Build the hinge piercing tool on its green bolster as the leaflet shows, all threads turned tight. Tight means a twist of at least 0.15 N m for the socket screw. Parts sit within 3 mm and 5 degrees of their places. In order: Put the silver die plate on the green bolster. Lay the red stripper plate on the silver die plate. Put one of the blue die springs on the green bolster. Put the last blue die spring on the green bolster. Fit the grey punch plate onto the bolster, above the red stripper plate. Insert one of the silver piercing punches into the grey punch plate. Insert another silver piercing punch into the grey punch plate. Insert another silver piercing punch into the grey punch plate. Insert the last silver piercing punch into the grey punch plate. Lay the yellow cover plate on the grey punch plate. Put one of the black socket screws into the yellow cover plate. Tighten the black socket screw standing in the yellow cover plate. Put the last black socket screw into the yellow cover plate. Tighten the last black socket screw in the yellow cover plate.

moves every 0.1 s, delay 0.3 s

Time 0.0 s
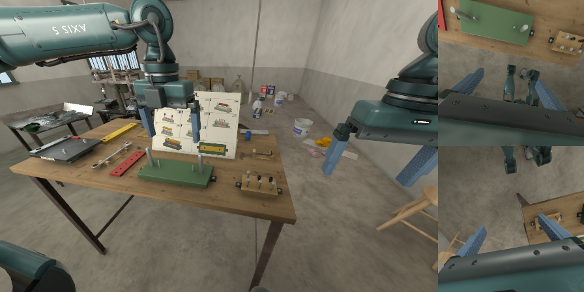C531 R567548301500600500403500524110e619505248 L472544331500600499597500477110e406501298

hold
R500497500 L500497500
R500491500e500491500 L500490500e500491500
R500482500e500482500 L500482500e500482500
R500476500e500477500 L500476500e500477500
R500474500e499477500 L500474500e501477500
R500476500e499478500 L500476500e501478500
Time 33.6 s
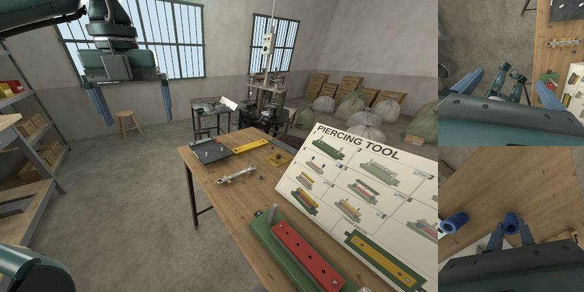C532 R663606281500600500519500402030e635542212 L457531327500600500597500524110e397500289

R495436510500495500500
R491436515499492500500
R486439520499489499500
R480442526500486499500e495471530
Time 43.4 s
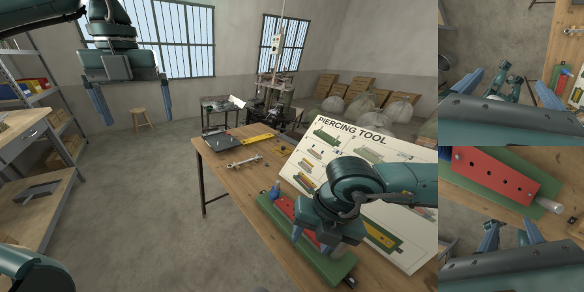C532 R555599296500600500592500460052e620523262 L457531327500600500597500524110e397500289

B431495519
B432494519
B435495518
B439496517
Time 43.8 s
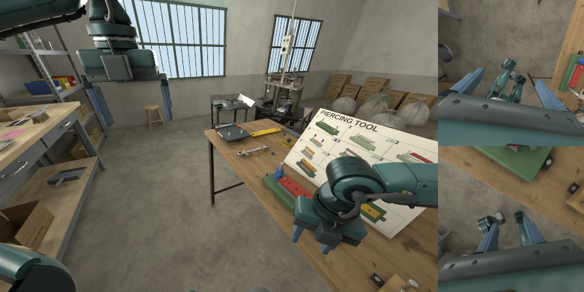C531 R555599296500600500592500460052e620523262 L457531327500600500597500524110e397500289

B445496515
B451496513
B459497511
B467498509
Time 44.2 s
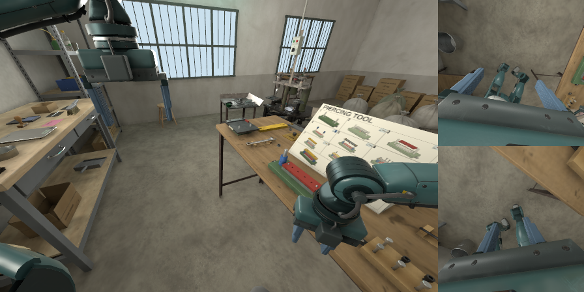C531 R555599296500600501592500460052e620523262 L457531327500600500597500524110e397500289

B477499507
B486499504
hold
B499498502
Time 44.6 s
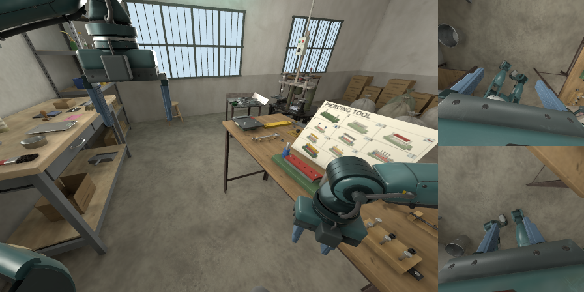C531 R555599296500600501592500460052e620523263 L457531327500600500597500524110e397500290

B500496504
B498493506
B497490508
B496488510
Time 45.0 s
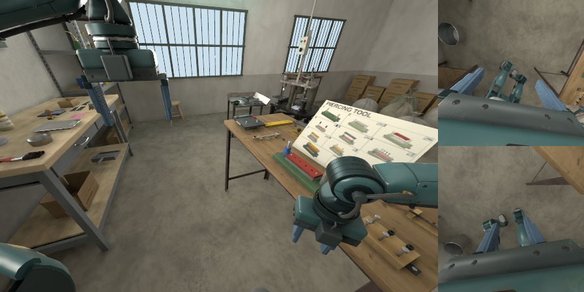C532 R555599296500600500592500460052e619523262 L457531327500600500597500524110e397500289

B495485512
B495483514
B494480516
B494478518
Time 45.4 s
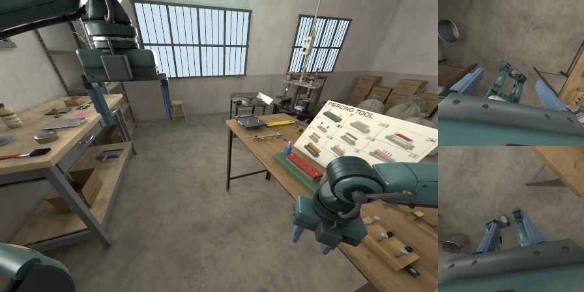C532 R555599296500600500592500460052e620523262 L457531327500600500597500524110e397500289

B493475520
B493474521
B492472523
B492470525
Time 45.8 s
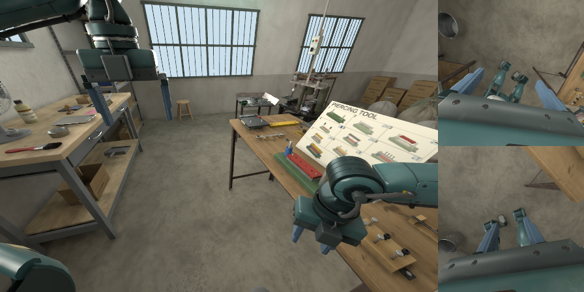C532 R555599296500600500592500460052e619523262 L457531327500600500597500524110e396500290

B491467526
B491466527
B491465529
B491464530
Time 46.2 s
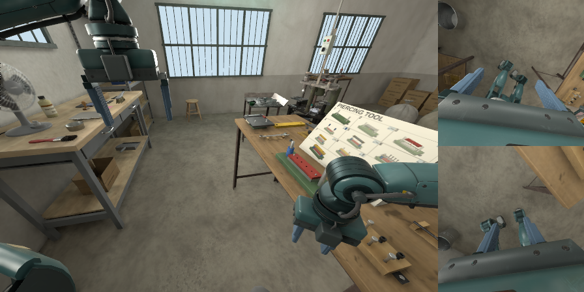C532 R555599296500600500592500460052e620523262 L457531327500600500597500524110e397500289

B490462531
B489461531
B489460532
B490460533
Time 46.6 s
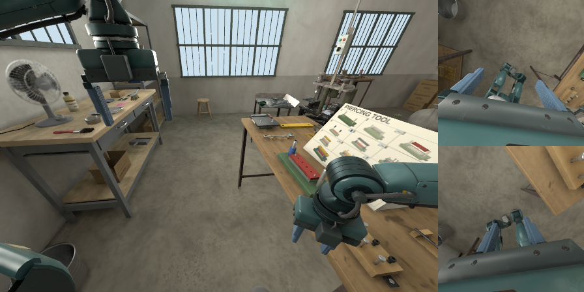C532 R555599296500600500592500460052e620523262 L457531327500600500597500524110e397500289

B490460533
B489459533
B489459533
B489459533
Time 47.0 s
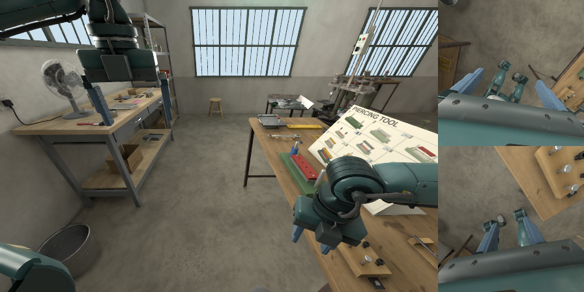C532 R555599296500600500592500460052e620523262 L457531327500600500597500524110e397500289

B490460533
B490460533
B490461532
B489461531
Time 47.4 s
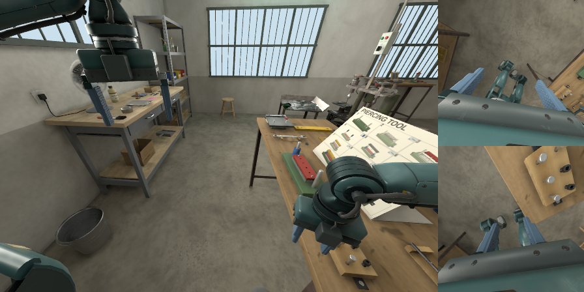C531 R555599296500600500592500460052e618523262 L457531327500600500597500524110e396500291

B490462530
B490463530
B491465529
B491467528
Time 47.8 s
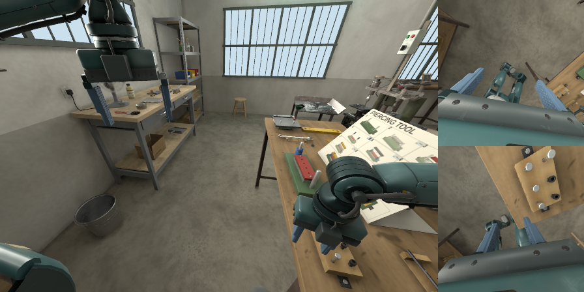C531 R555599296500600500592500460052e618523262 L457531327500600500597500524110e396500291

B491468526
B491469525
B492471523
B493474521
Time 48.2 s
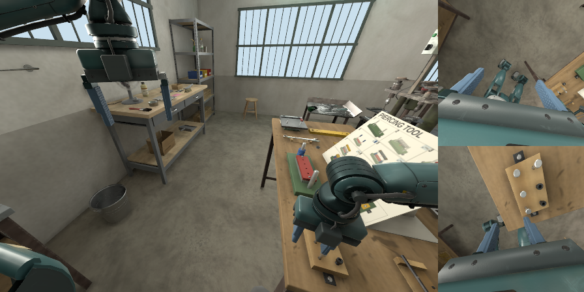C532 R555599296500600500592500460052e620523262 L457531327500600500597500524110e397500289

B494476520
B494478518
B494480516
B495483514
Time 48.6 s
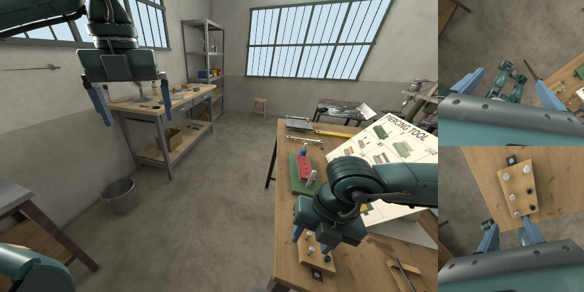C531 R555599296500600500592500460052e619523262 L457531327500600500597500524110e396500290

B496485512
B497488510
B497490508
B498493506
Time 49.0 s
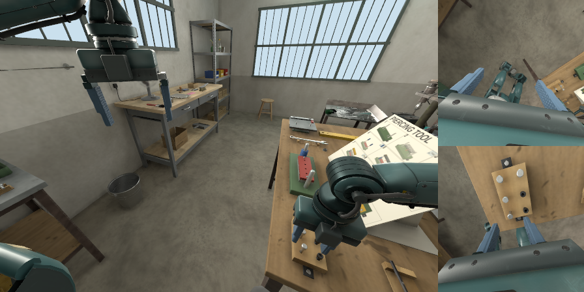C532 R555599296500600500592500460052e619523262 L457531327500600500597500524110e397500290

B499496504
hold
hold
hold
